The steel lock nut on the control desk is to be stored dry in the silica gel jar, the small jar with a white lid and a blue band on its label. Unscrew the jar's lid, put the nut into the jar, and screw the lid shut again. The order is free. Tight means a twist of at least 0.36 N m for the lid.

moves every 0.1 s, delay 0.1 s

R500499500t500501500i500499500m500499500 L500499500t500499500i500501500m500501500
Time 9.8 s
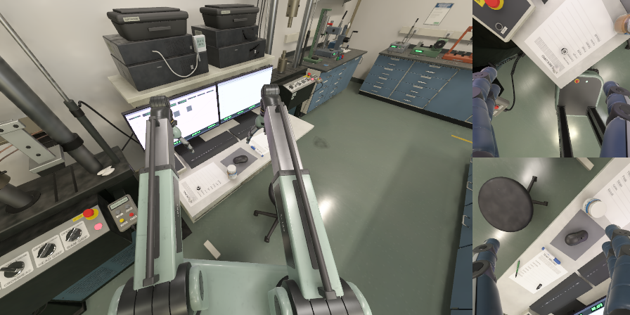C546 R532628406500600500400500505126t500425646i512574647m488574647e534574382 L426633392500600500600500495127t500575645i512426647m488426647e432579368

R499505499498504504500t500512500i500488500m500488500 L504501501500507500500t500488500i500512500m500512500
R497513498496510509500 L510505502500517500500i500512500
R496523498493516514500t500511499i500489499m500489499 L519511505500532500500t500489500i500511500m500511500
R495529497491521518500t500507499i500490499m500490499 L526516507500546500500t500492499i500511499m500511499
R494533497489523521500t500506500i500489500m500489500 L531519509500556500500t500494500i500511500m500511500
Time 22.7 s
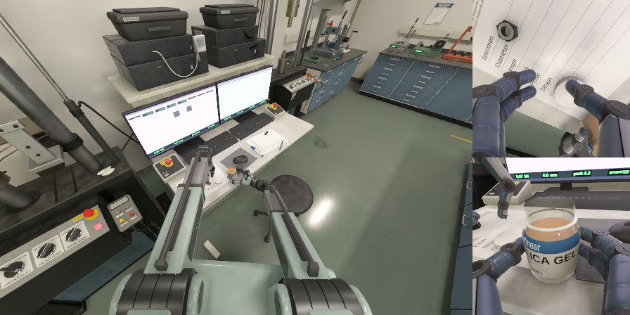C546 R492703411417515553554500584057t500463645i512538647m488538647e543680357 L456700396500600500534500594035t500526645i512475646m488474646e458634373

L460503478500502500500t500494499i500504499m500505499
L464502480t500502501i500500501m500499500
L470502483
L481501489499501501500
Li500499500
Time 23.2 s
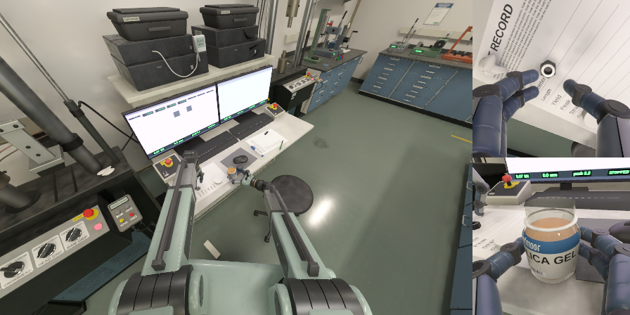C546 R493703411417515553554500584057t500463645i512538647m488538647e544680357 L442701388500600500536499593030t500524645i512477647m488477646e445635364

hold
L500499500500500500500
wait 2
L500505501500498500500
L500512501500496500500
L500517502500495500500
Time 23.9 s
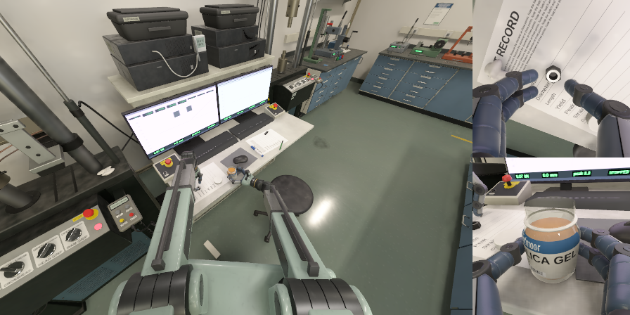C546 R493703411417515553554500584057t500463645i512538647m488538647e544680357 L440702387500600500535500593032t500525645i512476647m488476646e443636363

L500518502500495500500
L500513501500496500500
hold
hold
Lt500494500i500506500m500505500
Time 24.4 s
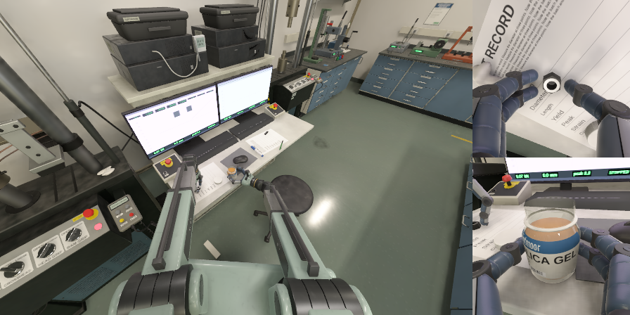C546 R493703411417515553554500584057t500463645i512538647m488538647e544680357 L439708388500600500530500595032t500525645i512476647m488476646e443641364

Lt500498499i500502499m500501500
Lt500490497i500508498m500507499
Lt500496500i500505500m500504500
Li500503501
Lt500504502i500503501m500500501
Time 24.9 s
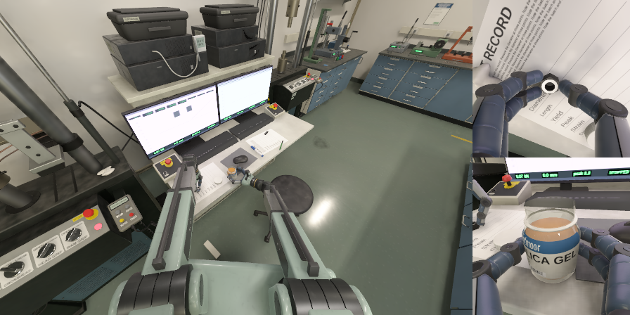C546 R493703411417515553554500584057t500463645i512538647m488538647e544680357 L439708388500600500530500595019t500518644i512483646m488481646e443641364

Lt500500501i500501500
Lt500489496i500508497m500508497
Lt500479491i500514494m500515494
Lt500479490i500516494m500517494
L500497500t500484493i500512496m500516495
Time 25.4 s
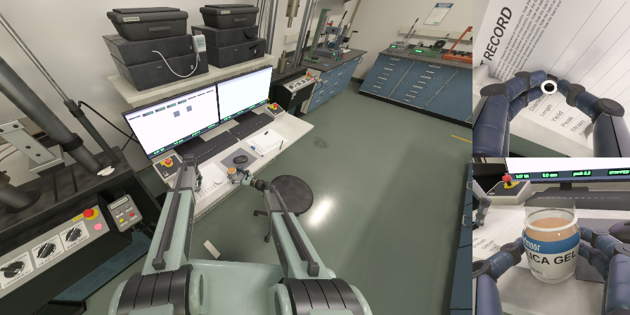C546 R493703411417515553554500584057t500463645i512538647m488538647e544680357 L439708388500600500530500595014t500515644i512487645m488482646e443641364

L500491500t500488495i500508497m500513496
L501482500
L502469501t500489496i500506498
L505459502m500512496
L518457508500502500500t500489496
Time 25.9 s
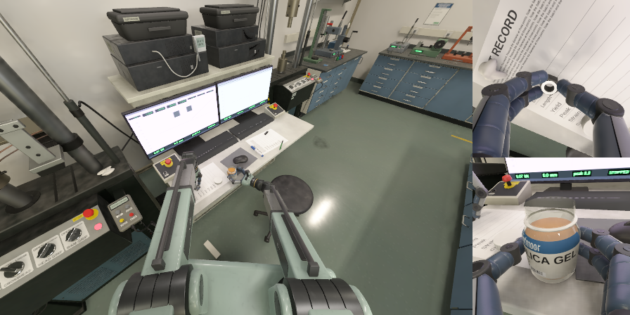C546 R493703411417515553554500584057t500463645i512538647m488538647e544680357 L440703388500600500530500595013t500515644i512488645m488482646e443637364

Rt500525495 L533461514500503500500t500489496i500506498
L546471521500504500500t500490496i500505498m500511496
L554480524500505500500
L557486526500505500500
L559489527500505500500t500491496
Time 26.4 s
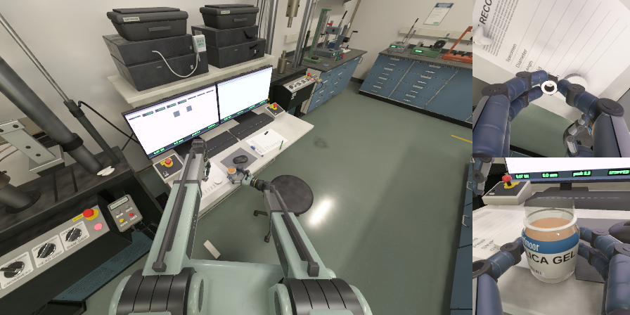C546 R492703411417515553554500584058t500463646i512537646m488537646e543680357 L456688395500600500535500594014t500515645i512488645m488483646e455625369

L559489527500505500500m500510496
L558489526500505499500
L556489525500505499500
L552491523500505499500
L543494519501504500500
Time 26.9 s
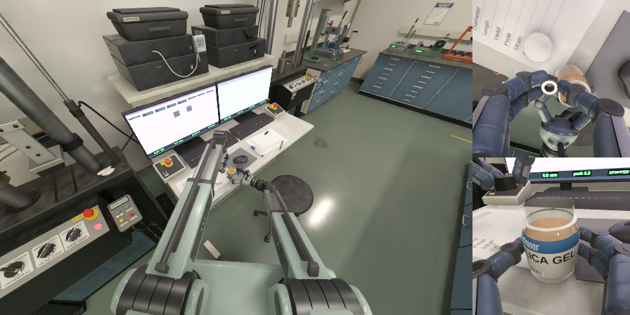C546 R492703411417515553554500584058t500463646i512537646m488537646e543680357 L481684407500600499542501591014t500516644i512488645m488483646e475621381

L532499514501503500500
L519506508
L509511503
L503510501
L500506500500500499500
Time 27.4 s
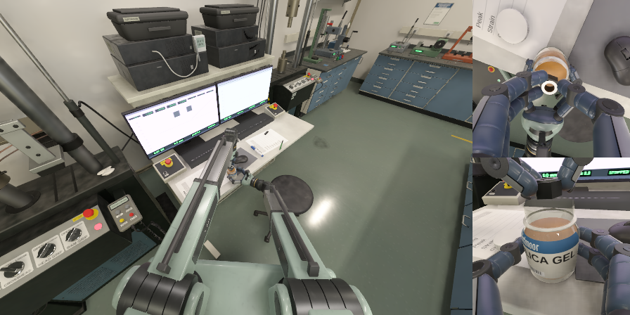C546 R492703411417515553554500584058t500463646i512537646m488537646e543680357 L491685412500600500545500589014t500516644i512488645m488483646e486622387

hold
Lt500490496m500511496
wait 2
Lt500495498i500502499m500506498
Lt500501500i500501500m500501500
Lt500502500i500498500m500498500
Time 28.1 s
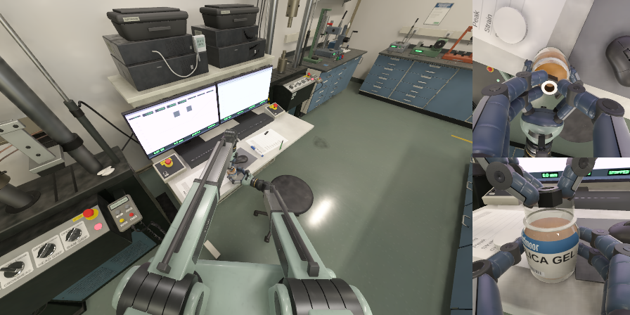C546 R492703411417515553554500584058t500463646i512537646m488537646e543680357 L491687412500600500545500589014t500516644i512488645m488483646e486623387

Lt500504500i500496500m500496500
Li500496500m500496500
Li500495500
Lt500502500i500495500m500499500
Lt500502501i500495501
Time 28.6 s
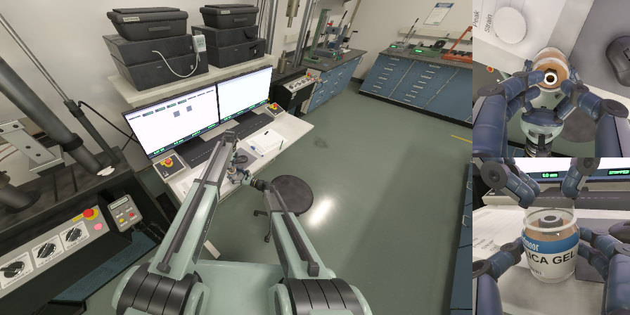C546 R492703411417515553554500584058t500463646i512537646m488537646e543680357 L491686412500600500545500589022t500520645i512484645m488479646e486623387

L499495499t500513501i500486501m500489500
L498489499t500520501i500480501m500482500
L491487496500499500500
L480492492500497500500i500488500
L467498487500494500500i500495500
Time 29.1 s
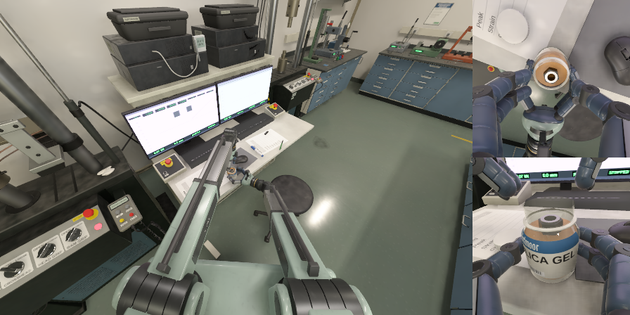C546 R492703411417515553554500584058t500463646i512537646m488537646e543680357 L490684412500600500545500590055t500537646i512465647m488465646e485621387

L458502483500492500500
L454508482500492500500
L457517482500492501500
L466526486500494501500
L480533491
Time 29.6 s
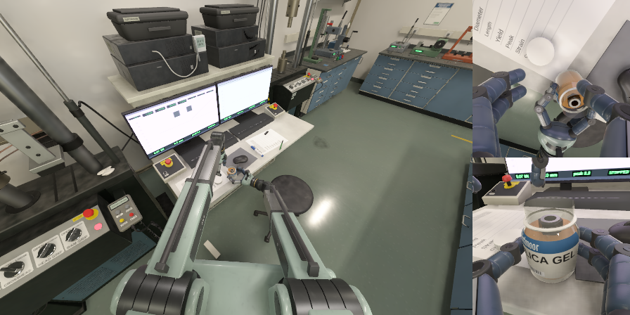C546 R493703411417515553554500584058t500463646i512537646m488537646e544680357 L474686405500600500535500594063t500541646i512461647m488461646e471623380

L491534496
L497529499
L499520500
L500510500500500500500
hold
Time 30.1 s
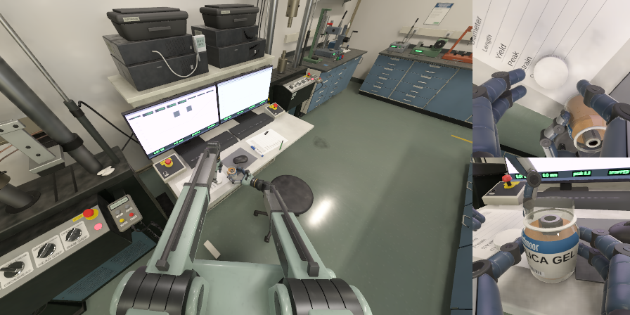C546 R492703411417515553554500584058t500463646i512537646m488537646e543680357 L469698403500600500532500595063t500541646i512461647m488461646e467634378

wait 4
Rt500527493
hold
hold
L501507500
L500515500
L500521499
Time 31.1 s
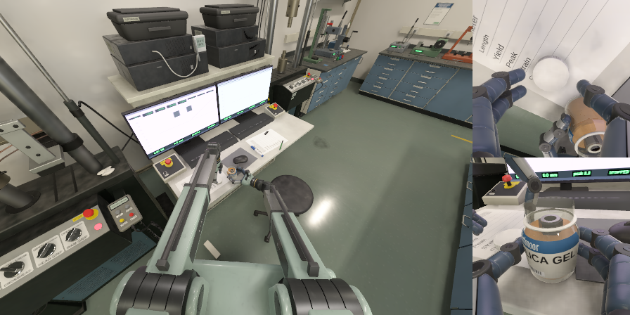C546 R492703411417515553554500584057t500463646i512537646m488537646e543680357 L469701403500600500532500595063t500541646i512461647m488461646e467635378

L500521499
L500515500
L500507500
hold
Lt500494500i500506500m500506500
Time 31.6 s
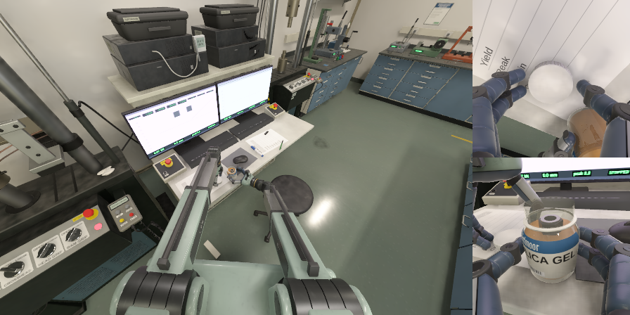C546 R492703411417515553554500584057t500463646i512537646m488537646e543680357 L469708403500600500532500595063t500541646i512461647m488461646e467641378

Lt500488500i500512500m500512500
Lt500488500i500512500m500512500
Lt500495500i500503500m500503500
Lt500491498i500505499m500506499
Lt500481494i500512497m500513497
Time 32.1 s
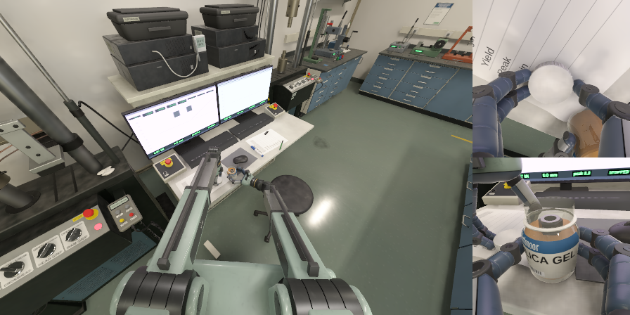C546 R492703411417515553554500584057t500463646i512537646m488537646e543680357 L469708403500600500532500595050t500534646i512468647m488467647e467641378

L500498500t500474491i500519495m500519495
L500490500t500476492m500520495
L500480500t500475491i500521494m500522494
L500467500t500475492
L502457500
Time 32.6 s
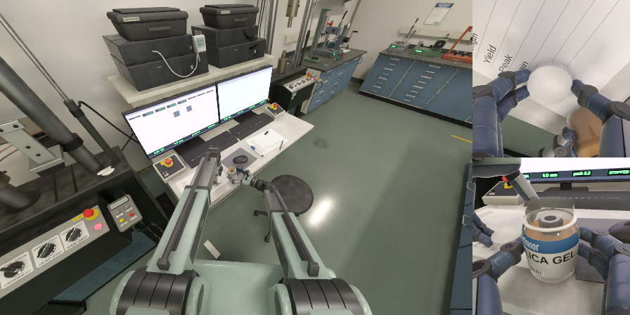C546 R492703411417515553554500584057t500463646i512537646m488537646e543680357 L469706403500600500532500595047t500532645i512468647m488467647e467639378

L510450504500501500500
L521450508500503500500
L536460514500506500500
L545472518499508500500
L547483519499509500500
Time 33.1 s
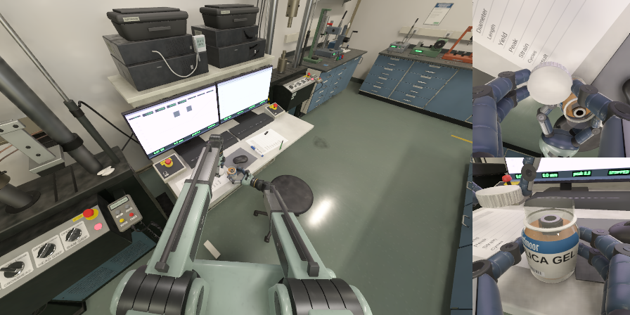C546 R493703411417515553554500584057t500463646i512537646m488537646e544680357 L475687405500600500535500594047t500532645i512468647m488467646e472624380

L542490517500508500500
L529500512
L517507507500503499500
L508508503
hold
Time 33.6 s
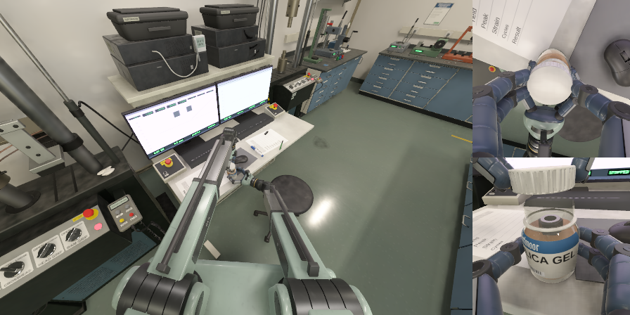C546 R492703411417515553554500584057t500463646i512537646m488537646e543680357 L490684412500600500544500590047t500532645i512468647m488467646e486621387

hold
L500500499
hold
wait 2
L500501501
L499504501500501500500
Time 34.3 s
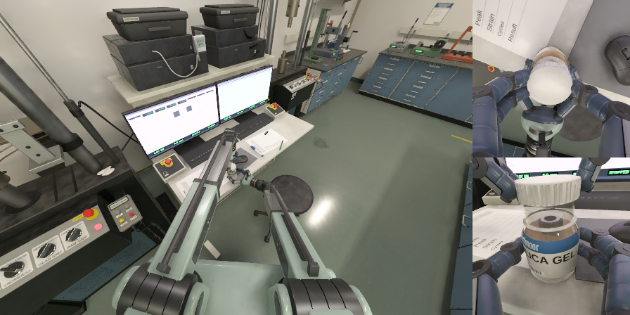C546 R492703411417515553554500584057t500463646i512537646m488537646e543680357 L491685412500600500545500589047t500532645i512468647m488467646e486622388

L500505501500508500500
L500505500501516500500
L500505500501521500500
L500505499500524500500
L500505500500524500500
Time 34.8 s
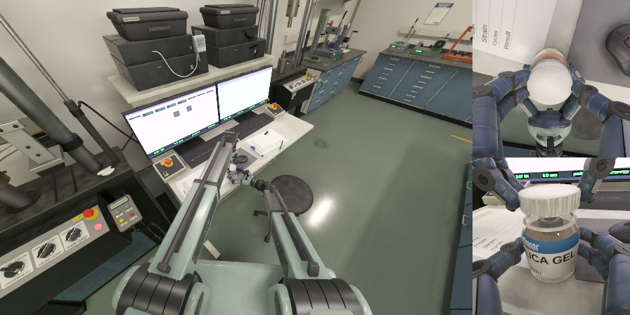C546 R492703411417515553554500584057t500463646i512537646m488537646e543680357 L491688412500600500560500580047t500532645i512468647m488467646e486624388

L500504500500526500500
L500503500500533500500
L501502499500542500500
L501501499500551500500
L501501499501558500500
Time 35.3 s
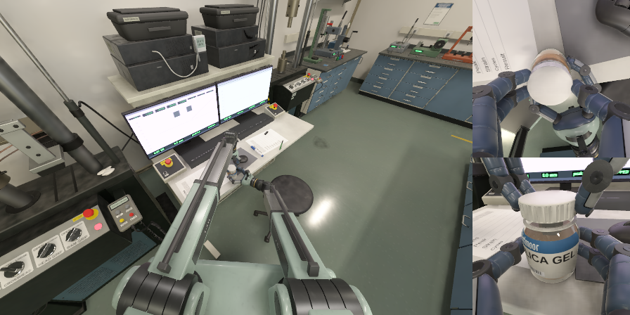C546 R492703411417515553554500584057t500463646i512537646m488537646e543680357 L491689412500600500591500542047t500532645i512468646m488467646e486625388

L500501499500563500500
L500501499500564500500
L500501499500565500500
L500501499500565499500
L500501499500565499500
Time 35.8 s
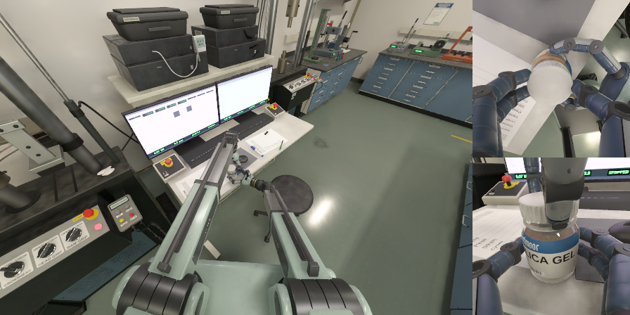C546 R492703411417515553554500584057t500463646i512537646m488537646e543680357 L491689412499600500588501453047t500532645i512468646m488467646e487626388

L499501499500565499500
L499501499500565500500
L499501499500565500500
L499501500500564500500
L499501500500564500500
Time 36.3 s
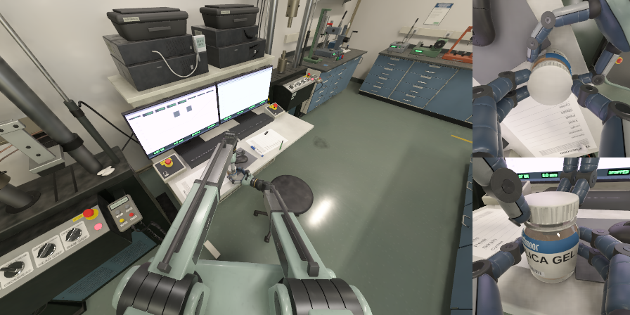C546 R492703411417515553554500584057t500463646i512537646m488537646e543680357 L491689412500600500511500401047t500532645i512468646m488467646e486626387

L499501500500565500500
L499501500500565500500
L499501500500565500500
L499501501500565500500
L499501501500565500500
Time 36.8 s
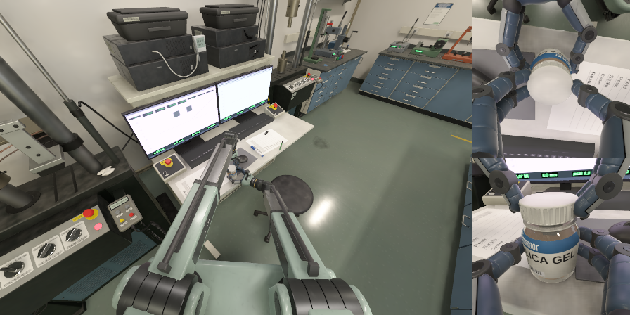C546 R492703411417515553554500584057t500463646i512537646m488537646e543680357 L491689412500600501425501434047t500532645i512469646m488468646e486626387

L499501501500565500500
L499501501500564501500
L500501501500564501500
L500501501500565501500
L500501501500564500500
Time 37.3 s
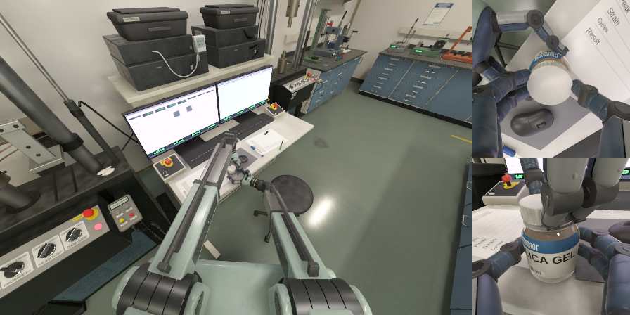C546 R492703411417515553554500584057t500463646i512537646m488537646e543680357 L491689412500600500403500523047t500532645i512468646m488468646e486626387

L500500501500558500500
L500500501500551500500
L500500501500540501500
L500500500500530501500
L500500500500519501500
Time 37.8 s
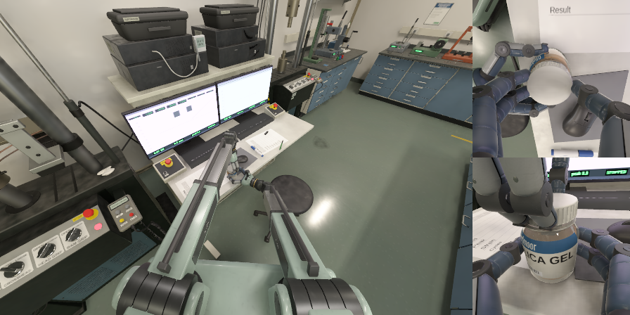C546 R493703411418515555555500583057t500461646i512536646m488536646e543680357 L491690412500600500444500583048t500532645i512467646m488468646e485626388

Ri500481497m500481497
L499500500
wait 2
Rt500515497i500490499m500490499 Lt500487497i500512498m500510498
Rt500499500i500499500m500499500 Lt500500501i500501500m500500501
Rt500498500i500502500m500502500 Lt500502500i500498500m500498500
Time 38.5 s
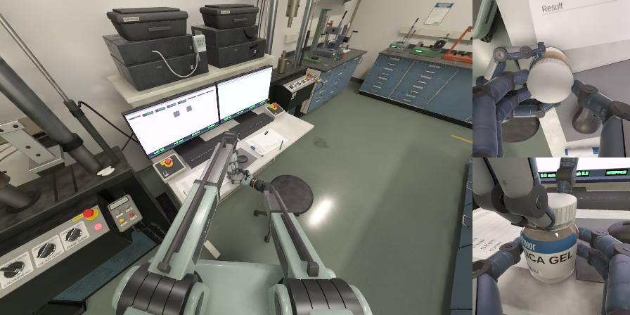C546 R492703411418515555555500583058t500461646i512536646m488536646e543680356 L491690412500600500454500589047t500532645i512467646m488470646e486626388

Rt500496500i500504500m500504500 Lt500504500i500496500m500496500
R501500500t500491499i500511500m500511500 Lt500510499i500491500m500490500
Rt500490499i500512500m500512500 Lt500511499i500490500m500489500
Rt500494499i500508500m500508500 Lt500507500i500495500
Rt500499500 Li500499500m500497500
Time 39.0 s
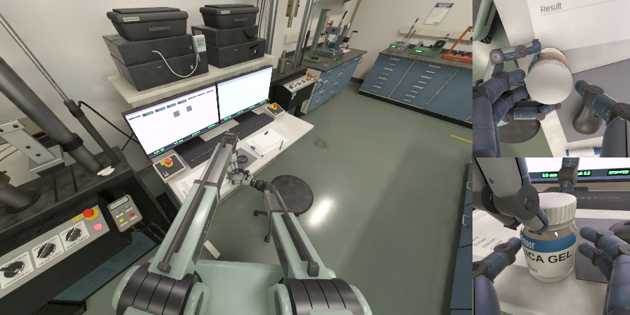C546 R492703411417515553554500584076t500452646i512545646m488545646e543680357 L491690412500600500455500589064t500541645i512459647m488461646e486626388

hold
hold
R503498497t500497500i500503501m500503501 L500495500t500502500i500498500m500497500
R510496493t500497500 L500489500
R520494487 L500480500t500502500
R529492481i500501500m500501500 L500471499
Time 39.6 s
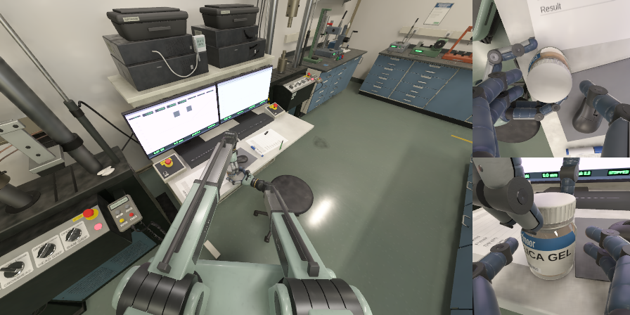C546 R493703410417515553554500584083t500450646i512549646m488549646e544680356 L491689412500600500455500589071t500544645i512457647m488457646e486625388

R535490476 L500465499
R539490474 L500462500
R536490476 L500465500
R529492481 L500470500
R520494487 L500479500
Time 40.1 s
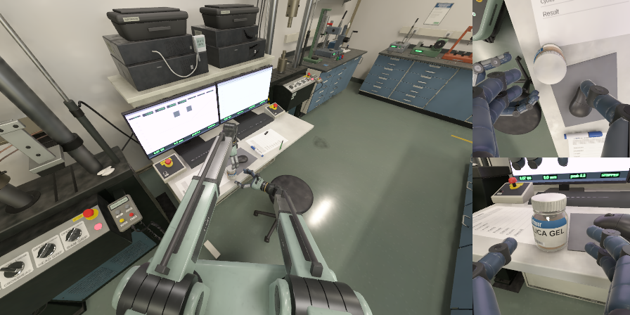C546 R507699402417515553554500584086t500448645i512551647m488551647e556676347 L491676412500600500455500589074t500546645i512456646m488455646e486614388

hold
R504498497
hold
hold
R500499500
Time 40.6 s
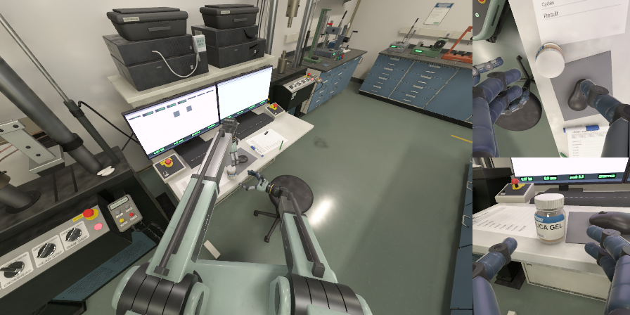C546 R513698397417515553554500584086t500448645i512551647m488551647e560675344 L491670412500600500455500589074t500546645i512456646m488455646e486609388

hold
hold
hold
hold
hold
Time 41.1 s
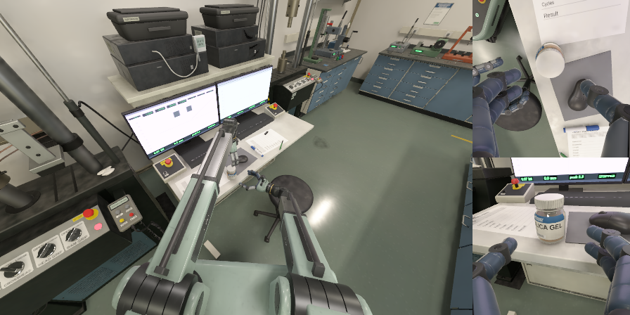C546 R513698397417515553554500584086t500448645i512551647m488551647e560675344 L491670412500600500455500589074t500546645i512456646m488455646e486609388

hold
